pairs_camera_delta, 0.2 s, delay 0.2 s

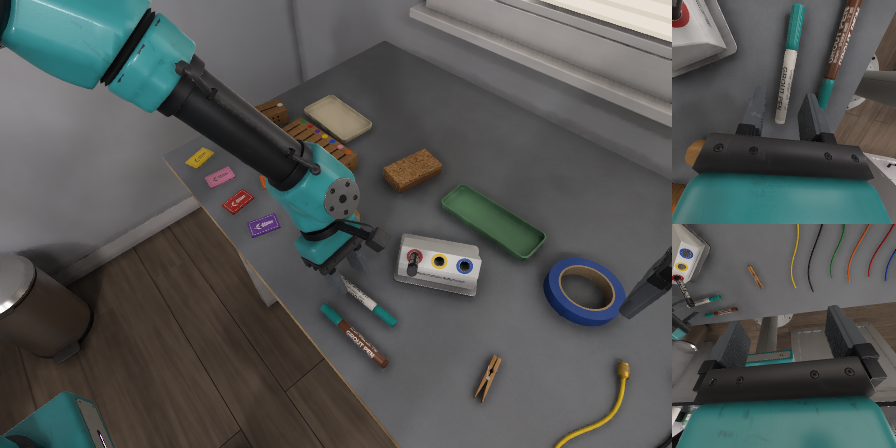R 288 89 286, 7 60 79, 67 56 -49, 94. L 19 83 631, 37 77 52, -70 60 -39, 41. Camera 600, -7 -60 -79

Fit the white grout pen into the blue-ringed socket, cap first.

R: position x=+0 y=+0 z=+0 | L: position x=+8 y=+19 z=+11 rotation rx=+0.0 ry=-0.3 rz=-0.4 grip=-9
